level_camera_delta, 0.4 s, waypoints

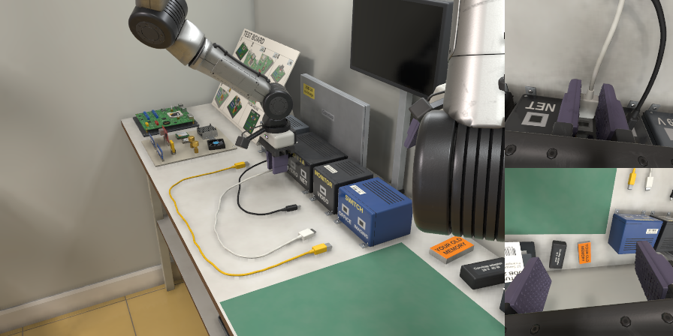R 274 330 657, -23 96 18, -62 -28 73, 94. L 37 553 1091, 0 100 0, -39 0 92, 20. Base. Camera 604, -2 45 89, 100 5 0

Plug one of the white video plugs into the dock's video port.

R500500500 L513500505500500500480 B500500500
